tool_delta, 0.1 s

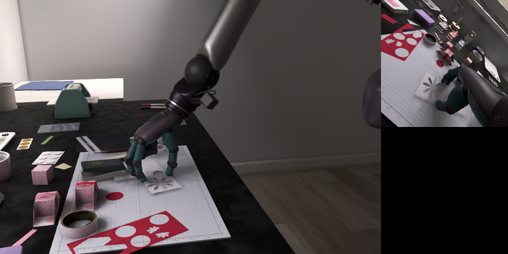R -78 325 712, -1 100 -3, -93 -2 -37, 47, tips 14 15 124, 23 75 125, 6 78 124, -10 40 59, -21 39 54. Camera 344, 0 30 95, 100 0 0

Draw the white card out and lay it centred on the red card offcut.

R499488500500500500486t501507499i499495499m500498500r500501498l500501498
